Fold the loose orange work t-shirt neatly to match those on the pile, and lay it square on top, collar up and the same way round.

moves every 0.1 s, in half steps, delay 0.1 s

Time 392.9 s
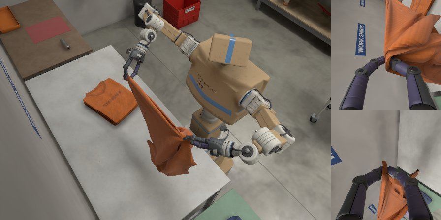C555 R455752480455557431558577527000t500493647i500509648e480727579 L526725373415534541541591509000t500509647i500493648e620730380

R493498512
R493498512
R493498512
R493498512
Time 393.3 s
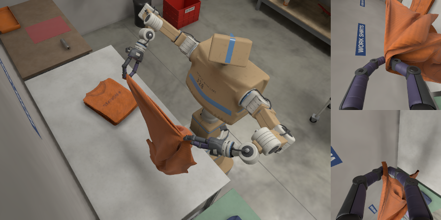C555 R453752482455557431558577527000t500493647i500509648e480729580 L526725373415534541541591509000t500509647i500493648e620730380

R495498512
R495498512e504500505
R493498510
R493496510500500500500
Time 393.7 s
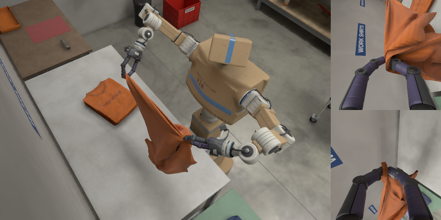C555 R452753484456557431558577527000t500493647i500509648e481729582 L526725373415534541541591509000t500509647i500493648e620730380

R493498512
R493498512
R493498512
R493498512
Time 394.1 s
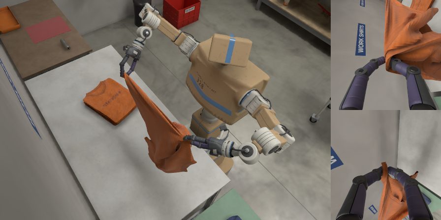C555 R450753485456557431558577527000t500493647i500509648e481730583 L526725373415534541541591509000t500509647i500493648e620730380

R493498512
R493498512
R493498512
R493500512
